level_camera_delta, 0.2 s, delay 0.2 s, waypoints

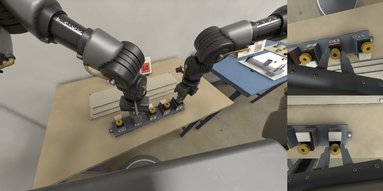R 201 412 315, 0 100 0, 82 0 57, 29. L -35 412 217, 0 100 0, -100 0 4, 29. Base. Head -10 50. Camera 1362, 0 77 64, 100 0 0

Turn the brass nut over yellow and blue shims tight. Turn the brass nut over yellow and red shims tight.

R501500500500499500508 L499499499500500500508 B500500501 E499500
